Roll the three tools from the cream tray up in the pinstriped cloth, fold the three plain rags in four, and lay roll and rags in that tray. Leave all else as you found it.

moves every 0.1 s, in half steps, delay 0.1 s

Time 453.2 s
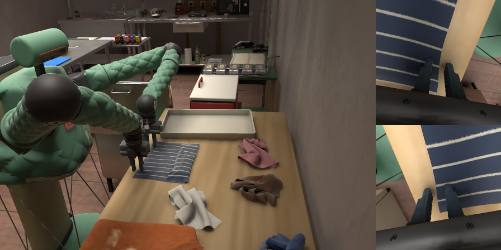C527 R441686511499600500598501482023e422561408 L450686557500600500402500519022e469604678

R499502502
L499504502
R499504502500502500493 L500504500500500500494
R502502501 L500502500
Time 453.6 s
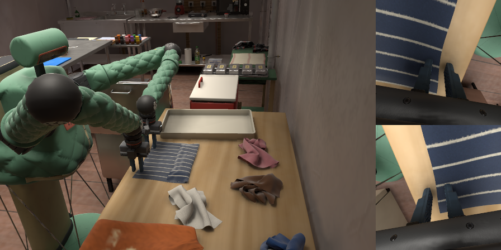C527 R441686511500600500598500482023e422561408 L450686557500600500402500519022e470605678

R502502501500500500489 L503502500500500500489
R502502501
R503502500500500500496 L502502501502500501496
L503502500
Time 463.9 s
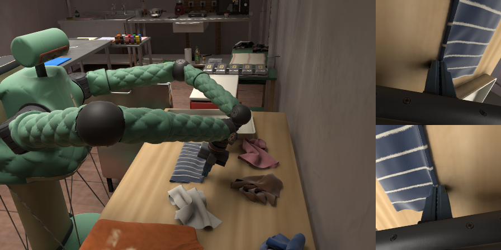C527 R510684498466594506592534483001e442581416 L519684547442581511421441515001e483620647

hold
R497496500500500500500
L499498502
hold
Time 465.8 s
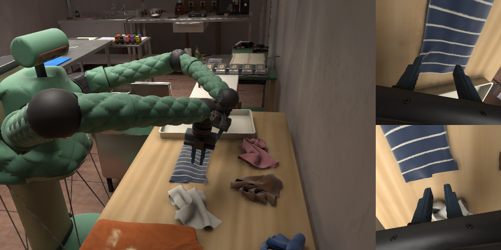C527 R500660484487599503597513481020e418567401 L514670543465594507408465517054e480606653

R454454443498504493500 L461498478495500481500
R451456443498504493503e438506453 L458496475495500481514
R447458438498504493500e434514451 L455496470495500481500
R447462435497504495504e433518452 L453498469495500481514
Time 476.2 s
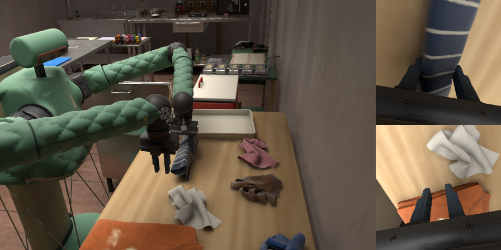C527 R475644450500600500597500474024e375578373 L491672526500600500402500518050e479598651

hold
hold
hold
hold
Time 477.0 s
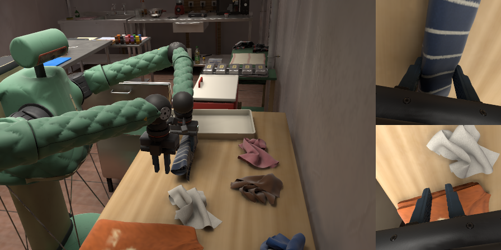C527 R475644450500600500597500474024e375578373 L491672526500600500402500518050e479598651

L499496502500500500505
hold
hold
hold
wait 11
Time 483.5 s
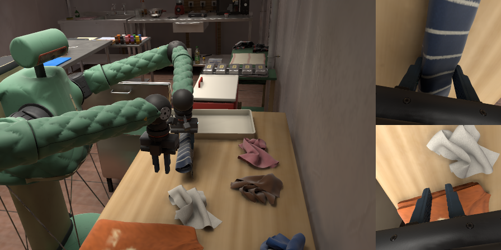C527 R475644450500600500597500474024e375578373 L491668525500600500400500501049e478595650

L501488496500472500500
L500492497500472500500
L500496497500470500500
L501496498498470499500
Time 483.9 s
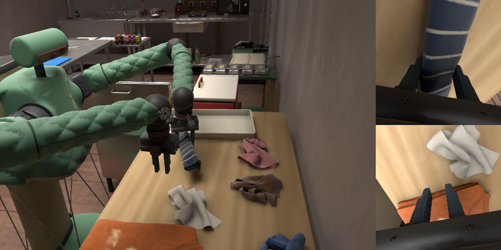C527 R475644450500600500597500474024e375577373 L491667524500600500402500480049e478592648

L501494498498472499500
L500494497500472500500
L500494497500470500500
L501494496500472500500
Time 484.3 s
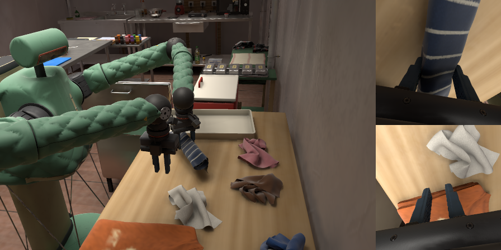C527 R475644450500600500597500474024e375577373 L492667523500600500409500459049e478591647

L501494496500472500500
L501494498500472500500
L501496498498472499500e502494486
L501496498498472499500
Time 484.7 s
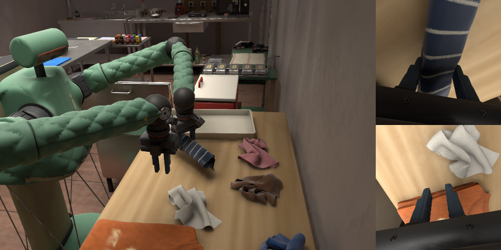C527 R475644450500600500597500474024e375577373 L493666522500600500418500443049e478590646

L501494498501472498500
L501496498500470500500
L501496498500470500500
L503496500500472500500
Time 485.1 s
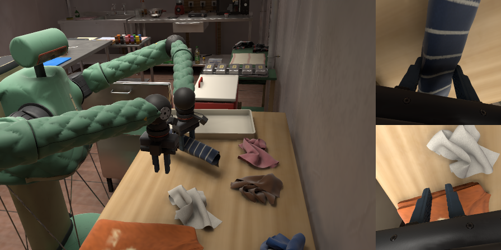C527 R475644450500600500597500474024e375577373 L493666521500600500435500424049e478587645

L503494500500472500500
L503496500498472499500
L503496500498472499500
L504496501500470500500
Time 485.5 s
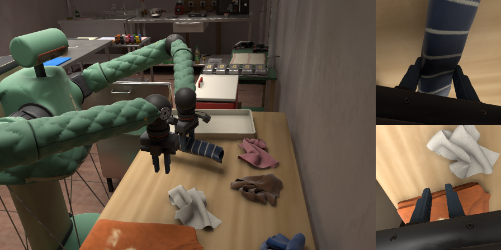C527 R475644450500600500597500474024e375577373 L494666521500600500453500412049e477586644

L506496502500472500500
L506504505500472500500
L507510511500472500500e502504494
L510516516500472500500e501506498
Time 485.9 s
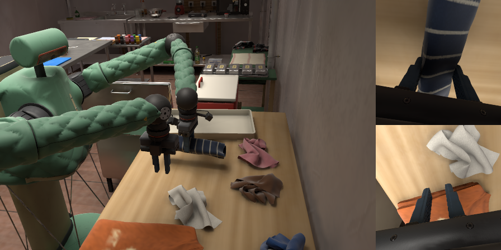C527 R475644450500600500597500474024e375577373 L496667521500600500473500404049e477585644

L510518519500472500500
L508518522500480500500
L504516527498488499500
L503516531
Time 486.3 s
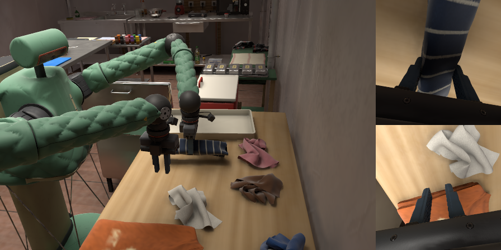C527 R475644450500600500597500474024e375578373 L498671525500600500490500401049e477586647

L503516537
L504514539
L504514539
L504514539
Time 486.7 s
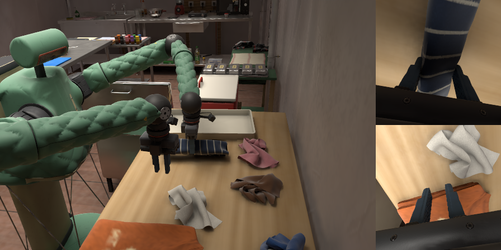C527 R475644450500600500597500474024e375578373 L499676533500600500491500400049e475589654

L504514539
L504514539
L502512538e496510520
L502512538
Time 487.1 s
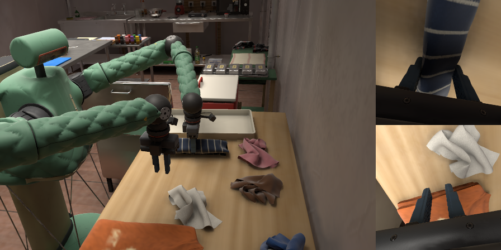C527 R475644450500600500597500474024e375578373 L501679541500600499491499400049e474591661

L502512538
L502512538
L502508538
L503506537
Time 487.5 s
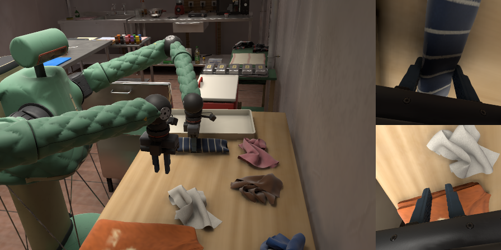C527 R475644450500600500597500474024e375578373 L501683549500600499491500400049e471593668

L500504531
L499502523
L500500513
L499498507
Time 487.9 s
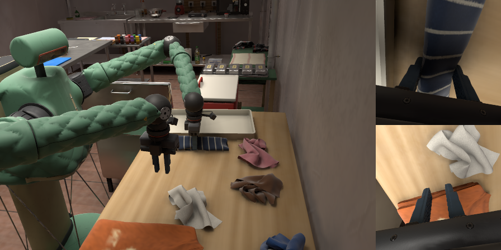C527 R475644450500600500597500474024e375578373 L502684554500600499491500400049e470594672

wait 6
L499496502
hold
hold
hold
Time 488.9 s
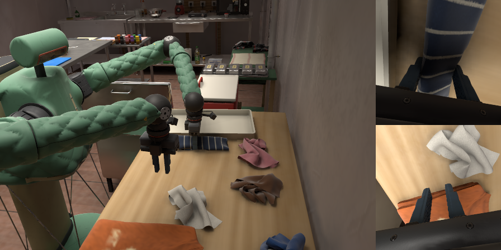C527 R475644450500600500597500474024e375578373 L502684555500600500491500400049e470594673

hold
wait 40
L497498503
L497500503
L500502503
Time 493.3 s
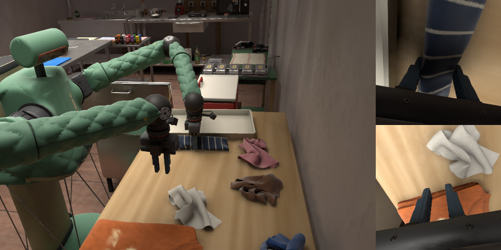C527 R475644450500600500597500474024e375578373 L502684555500600500491500400049e470594673

L500502503
hold
hold
hold
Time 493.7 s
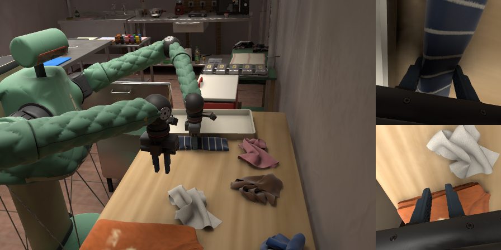C527 R475644450500600500597500474024e375578373 L502685555500600500491500400049e470594673

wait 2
L499496502500500500525
hold
L496498502
hold
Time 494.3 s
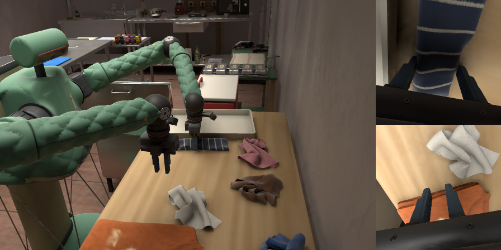C527 R475644450500600500597500474024e375578373 L502685555500600500491500400074e470594673

L499498502
hold
hold
L497496503
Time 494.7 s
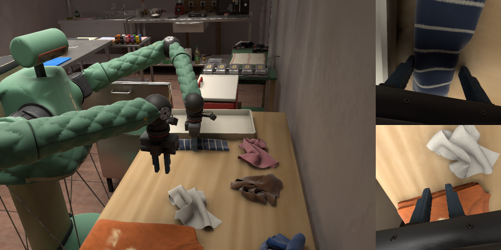C527 R475644450500600500597500474024e375578373 L502685555500600500491500400074e470594673

L497486503
L499472502e499488494
L499450502
L498434499500502500493
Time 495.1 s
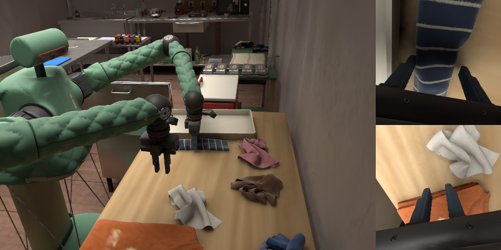C527 R475644450500600500597500474024e375578373 L502682555500600500491500400074e469593673

L498428490500512500500
L498434477500522500483
L502440454502530501500
L503448434502534501492e525484432
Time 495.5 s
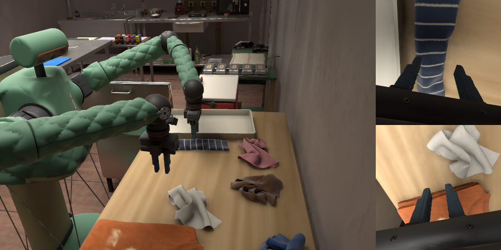C527 R475644450500600500597500474024e375578373 L502666550500600500477500403057e469586669

L503462427500536500500e527490427
L501472430498536499496
L499484439500536500500
L501488446500536500497
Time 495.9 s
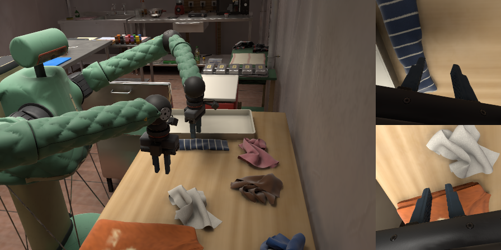C527 R475644450500600500597500474024e375577373 L503660534500600501451500413045e473584656

L503490450498536499500
L501492449498536499496
L500492450500536500500
L501492452500536500496
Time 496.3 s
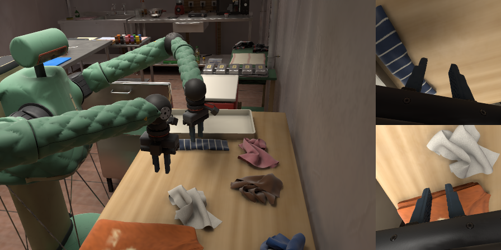C527 R475644450500600500597500474024e375577373 L504659524500600500432500426038e476585648

L502494454500534500500e515512448
L500494456498534499497e514512449
L499496463498532499500e512514455
L499496470500526500500
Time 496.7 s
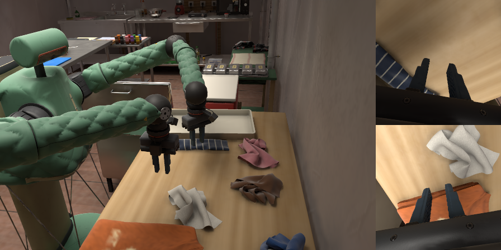C527 R475644450500600500597500474024e375577373 L504658514500600500416500446031e479586638

L498496480500518500500
L499496489498512499500
hold
L497498500
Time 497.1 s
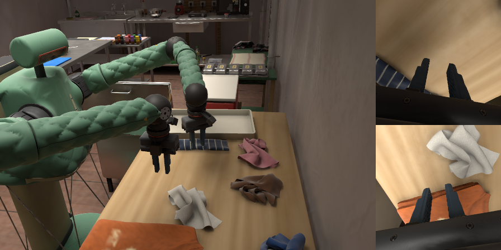C527 R475644450500600500597500474024e375577373 L504658510500600500409500458031e480587634

L499498502500500500500
hold
hold
hold
R497496500
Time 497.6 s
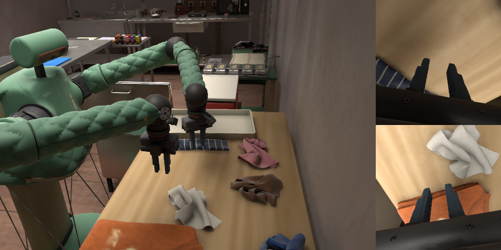C527 R475644450500600500597500474024e375578373 L504658510500600500409500458031e480588633

R497496497
R498496493
R499496492500500497500
R499496489e498498499
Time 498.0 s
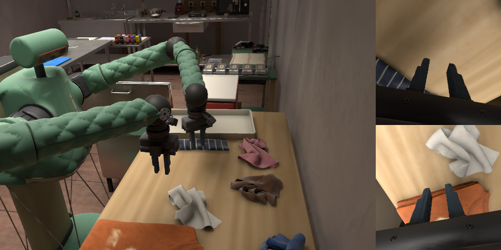C527 R475644448501600500597499474024e374579373 L504658510500600500409500458031e480588633

R497496487501502498500e497496500
R497496485503502497500e494502498
R497498482e493504496
R499496479503500497500e494504498
